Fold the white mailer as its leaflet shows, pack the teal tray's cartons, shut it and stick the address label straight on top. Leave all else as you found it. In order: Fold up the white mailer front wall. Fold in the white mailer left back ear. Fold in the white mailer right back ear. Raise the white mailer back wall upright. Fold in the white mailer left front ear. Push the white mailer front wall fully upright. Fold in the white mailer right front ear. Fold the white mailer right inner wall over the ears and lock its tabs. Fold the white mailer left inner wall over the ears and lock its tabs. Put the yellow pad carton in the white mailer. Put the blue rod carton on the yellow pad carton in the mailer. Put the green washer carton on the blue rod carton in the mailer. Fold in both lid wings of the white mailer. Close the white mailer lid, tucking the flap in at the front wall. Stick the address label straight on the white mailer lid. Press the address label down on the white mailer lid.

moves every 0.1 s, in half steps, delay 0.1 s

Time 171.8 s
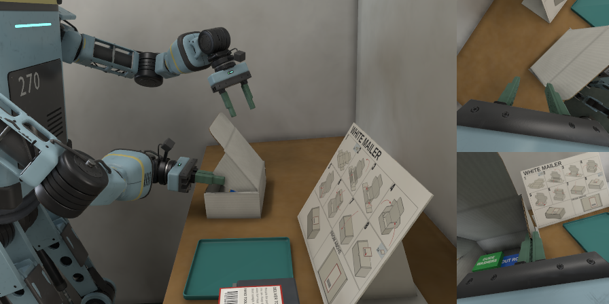C520 R492597477597517483483501401002e426565414 L507568526528593478409518462052e433538585

L494498468517530512500
L494498468518528514500
L494496468517528512500
L494494468517530512500
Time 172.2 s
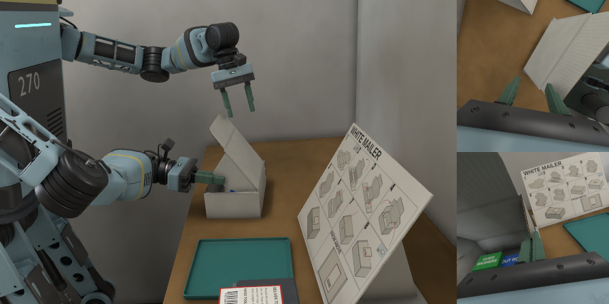C520 R492597477597517483483501401002e426565414 L505568519514598486402512486052e440533576

L493496471517530512500
L491498473516528513503
L483506482511520510500
L473518490507512504504
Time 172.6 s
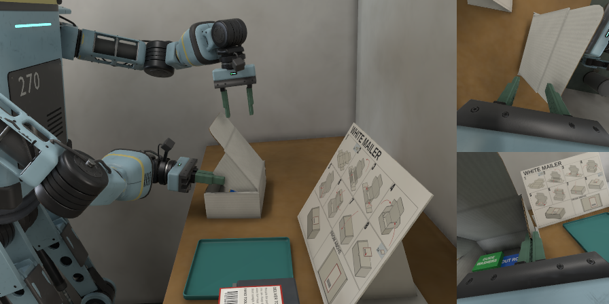C520 R492597477597517483483501401002e426565414 L504567513504600495400505508053e446528565

L467534500504506501500
L470546505500502502497
L478554503
L490558502500500500495
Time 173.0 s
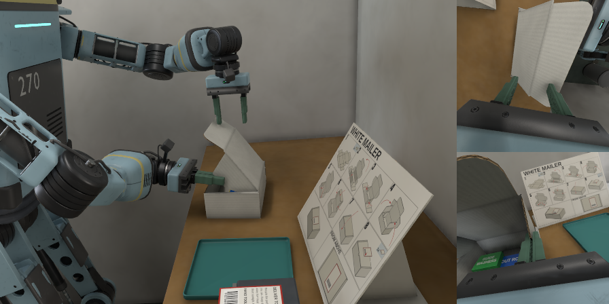C520 R492597477597516483483500401002e426565414 L497572512500600500401500517058e445532566

L504552501
L512544499500498498493
L514536499501498504500
L514528499501498506494
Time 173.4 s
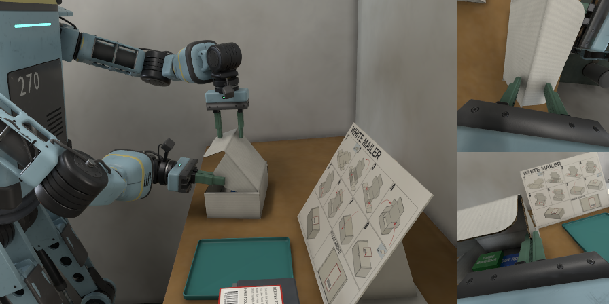C520 R492597477597516482482500402002e426565414 L497582512499600500401499517047e443536566

L512522497499498496500
R499498504 L508522498497500486492
L506518500495500481500
L506518500494498477493
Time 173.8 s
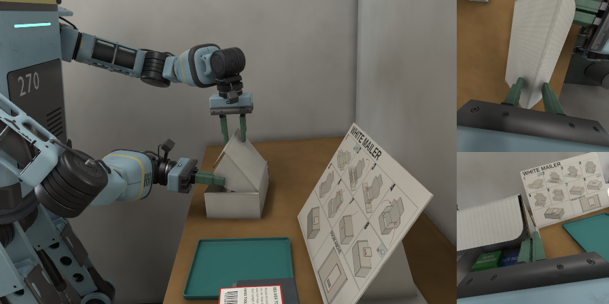C520 R492598477597516482482500402002e425565414 L499585512502600500401502517037e443537565

L508516500496498476500
L506516500497500478500
L504514501497500486500
hold
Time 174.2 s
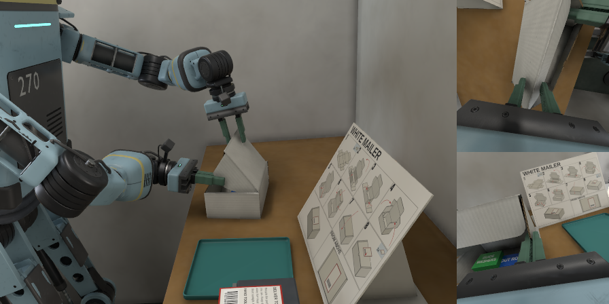C520 R492598477597516482482500402002e426566414 L500586511519598497403520517030e439540571

hold
R499496502501496498512
hold
R499500502502498500500
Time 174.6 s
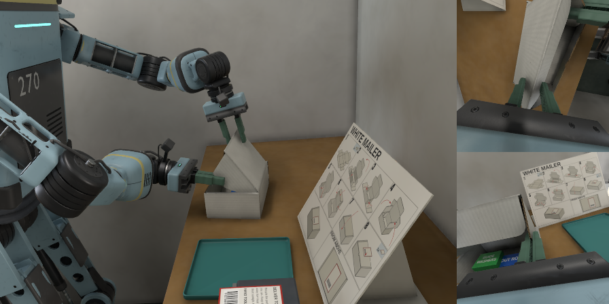C520 R492597477597516483483500402007e426565414 L500586511521598496404521517031e439540572

hold
R500502500500500500508
R486502501
R468502506
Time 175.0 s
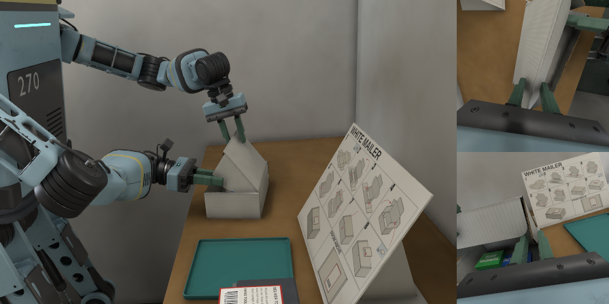C520 R492597477597515484484501401021e425565414 L500586511521598496404521517031e439540572

R449502509
R438500507502500500510e483514498
R452494473e492504469 Le502496501
R474482436500500500508e498494433 L504508501500498498500
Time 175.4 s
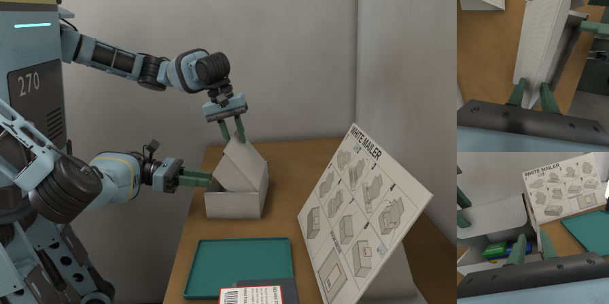C520 R481597479597516484484501401032e422568414 L500586511521598496404521517030e439540572

R490478418496500501500e500486418 L500516502499500486500
R497480420493496504500e501478415 L493528504495502472500
R506484441485490508500e508470426 L489532505494504467500
R515488459478484512500 L487530505493504465500
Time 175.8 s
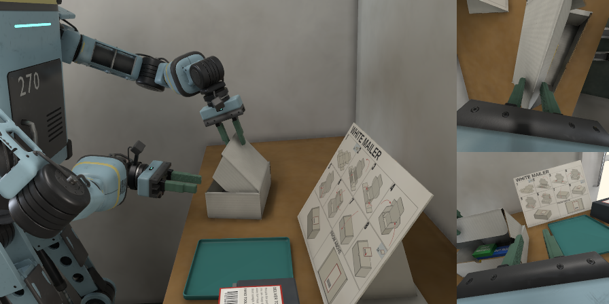C520 R477593463597517485485499401040e422565397 L500589511531595495407532517031e436542576

R521492468475482516500 L489532505493502465500
R523494469473480517500 L490532502492500467500
R522494472473480517500 L490532502492500469500
R521494470473480517500 L488532503493500471500
